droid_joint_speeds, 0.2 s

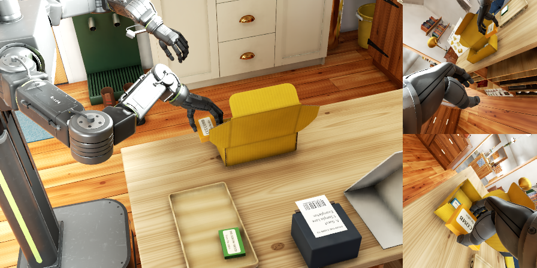R joints 79 59 -88 119 36 -73 64, 539 -239 105, 13 -19 -97, 99 3 12, 53, tips 13 7 104, 18 72 106, 3 73 105, -11 73 102, -23 69 92. L joints 69 51 -69 123 55 -56 20, 506 85 155, 26 -5 -96, -62 76 -21, 31, tips 12 -17 104, 18 -60 105, 3 -61 105, -11 -61 102, -23 -62 92. Torso joints 670. Base. Camera 380 -1275 896, 11 78 -62, 98 -19 -7

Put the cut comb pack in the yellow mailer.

[0.09, -0.55, 0.09, -1.05, 0.37, 0.24, -0.54, 0.53, 0.000, 0.000, 0.000, 0.000, 0.000, 0.000, 0.000, 0.000, 0.000, 0.000, 0.000, 0.000, 0.000, 0.000, 0.000, 0.00, 0.00, 0.00, 0.00, 0.00, 0.00, 0.00, 0.63, 0.000, 0.000, 0.000, 0.000, 0.000, 0.000, 0.000, 0.000, 0.000, 0.000, 0.000, 0.000, 0.000, 0.000, 0.000, 0.000, 0.000, 0.000, 0.00]
